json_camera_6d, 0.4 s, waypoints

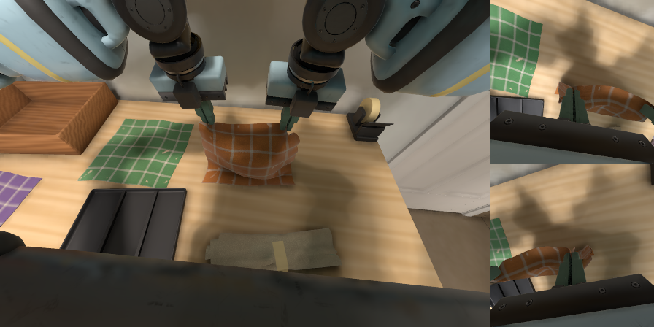R 87 -84 367, -4 39 92, 100 10 1, 3. L -80 -99 375, 9 41 91, 99 2 -11, 2. Base. Head 5 55. Camera 430, 0 -57 -82
{"right": {"position": [0.087, -0.084, 0.367], "rotation": [0.087, -0.915, 0.393, 0.995, 0.098, 0.007], "gripper": 0.003}, "left": {"position": [-0.080, -0.099, 0.375], "rotation": [0.066, -0.913, 0.403, 0.994, 0.023, -0.109], "gripper": 0.002}, "base": [0.000, 0.000, 0.000], "head": [0.087, 0.961]}

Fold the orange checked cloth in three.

{"right": {"position": [0.089, -0.092, 0.411], "rotation": [0.086, -0.909, 0.407, 0.996, 0.094, -0.002], "gripper": 0.005}, "left": {"position": [-0.077, -0.106, 0.420], "rotation": [0.071, -0.905, 0.419, 0.994, 0.029, -0.106], "gripper": 0.000}, "base": [0.000, 0.000, 0.000], "head": [0.087, 0.960]}
